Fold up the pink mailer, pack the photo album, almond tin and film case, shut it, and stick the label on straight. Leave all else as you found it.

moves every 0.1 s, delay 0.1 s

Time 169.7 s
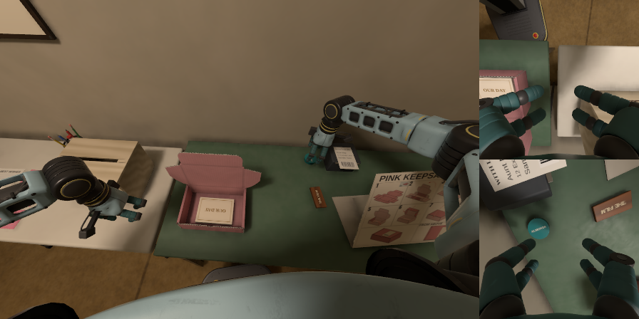C555 R580646365499600498467498405067t519458631i519542631m481542631r481458631e601563297 L418632293500600500400500506036t519526610i519474611m481474610r481526610e374552235 E492555

R518532523
R509534511
R502526502
hold
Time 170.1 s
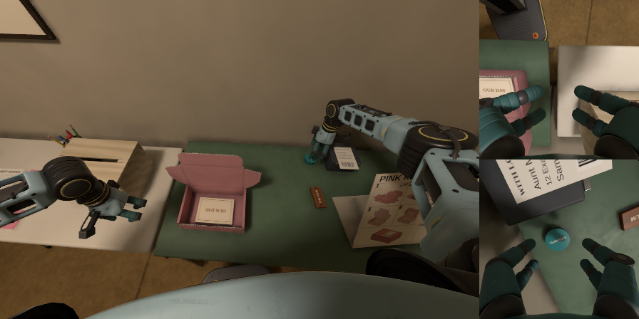C555 R585657371499600499466499406067t519458631i519542631m481542631r481458631e592570301 L418632292500600500400500506036t519526610i519474611m481474610r481526610e374552235 E492555

hold
hold
hold
hold
hold
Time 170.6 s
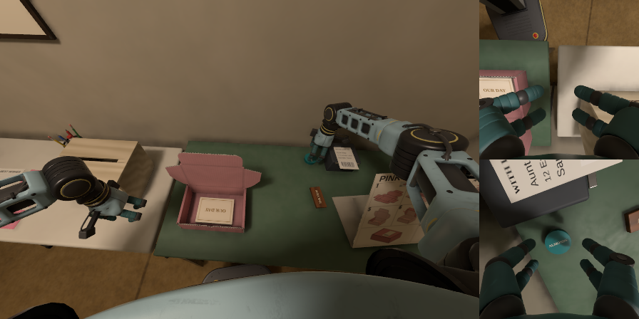C555 R585658371500600500466500406067t519458631i519542631m481542631r481458631e592570301 L418632293500600500400500506036t519526610i519474611m481474610r481526610e374552235 E492555

hold
R499499498
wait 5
Re498505500
R500502499t500501500i500499500m500499500r500501500
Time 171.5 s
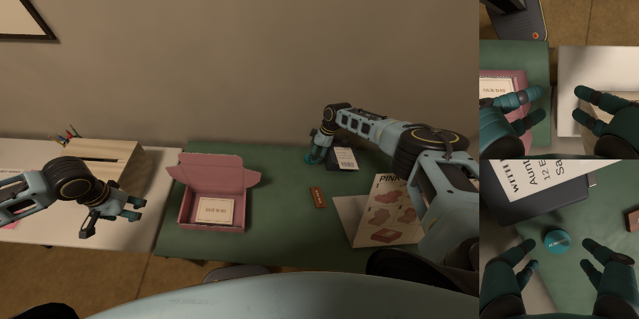C555 R584658371500600500466500406067t519458631i519542631m481542631r481458631e592571301 L418632293500600500400500506036t519526610i519474611m481474610r481526610e374552235 E492555

R500514500t500505500i500493500m500493500r500507500
R500527501t500501500i500499500m500499500r500501500
R500531501t500506499i500491499m500491499r500509499
R500527500t500499500i500502500m500502500r500498500
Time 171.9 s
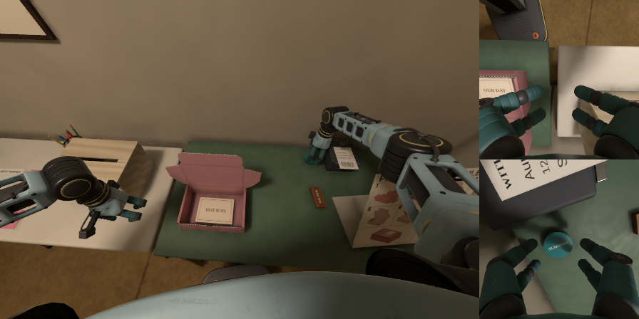C555 R585665371499600500466500406061t519461631i519538631m481538631r481462631e585576302 L418632293500600500400500506036t519526610i519474611m481474610r481526610e374552235 E492555

R500520499m500502500
R500517497
R500511496
hold
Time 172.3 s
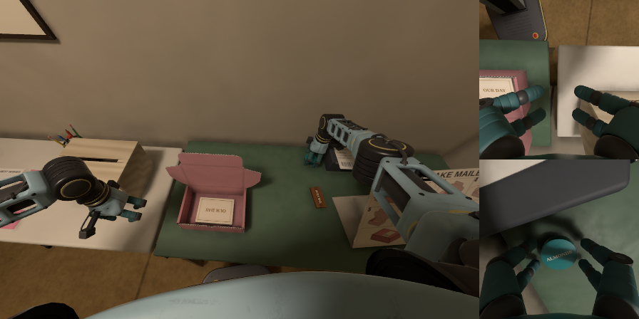C555 R585671371499600500466500406063t519460631i519540631m481540631r481460631e575581304 L418632293500600500400500506036t519526610i519474611m481474610r481526610e374552235 E492555

hold
hold
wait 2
Rt500512500i500488500m500488500r500511500
Rr500512500
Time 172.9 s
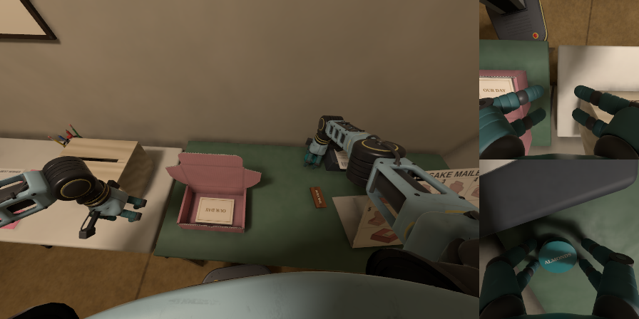C555 R585672371500600500466500406061t519462631i519539631m481539631r481461631e574581304 L418633293500600500400500506036t519526610i519474611m481474610r481526610e374552235 E492555

R500499497t500512500i500488500m500488500r500512500
Rt500504500i500492500m500492500r500508500
Rt500506499i500491498m500490498r500509498
Rt500511497i500484496m500482495r500517495
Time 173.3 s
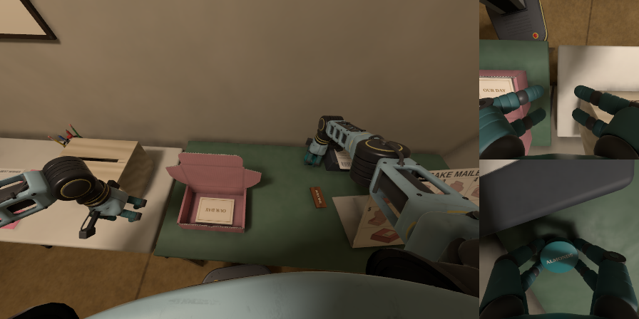C555 R585672371500600500466500406040t519472631i519528631m481529632r481471632e576581303 L418633293500600500400500506036t519526610i519474611m481474610r481526610e374552235 E492555

Rt500516495i500478493m500476492r500524492
hold
R500499499t500513496r500522493
Re483503503
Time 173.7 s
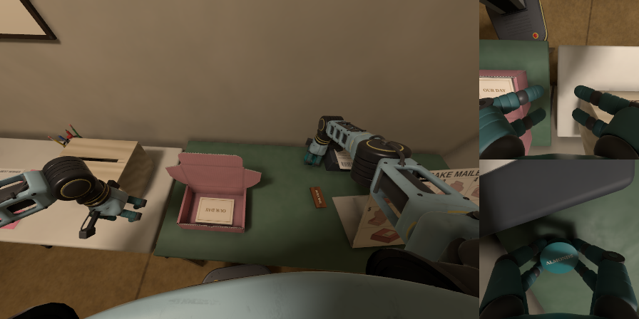C555 R585672371500600500466500406034t519475630i519526631m481528631r481473631e576581303 L418633293500600500400500506036t519526610i519474611m481474610r481526610e374552235 E492555

hold
Re483502504
R500499498
Re502500500
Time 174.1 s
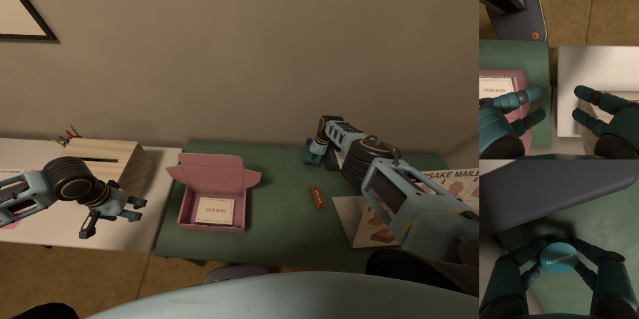C555 R585672371499600500466500406034t519475630i519526631m481528631r481473631e571582304 L418633293500600500400500506036t519526610i519474611m481474610r481526610e374552235 E492555

hold
R500499498
R500497498e508498500
R500493499e514496499
